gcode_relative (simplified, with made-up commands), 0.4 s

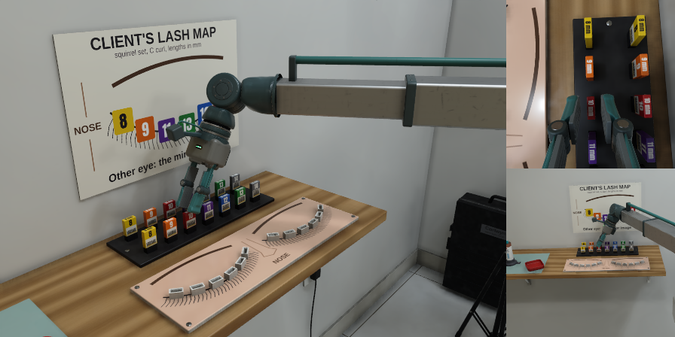R 861 540 63, 0 50 -87, 100 0 0, 23. Camera 215 1049 461, 63 -68 -37, -73 -68 -1

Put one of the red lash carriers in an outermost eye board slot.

G91 G1 X0.3 Y0.4 Z-9.5
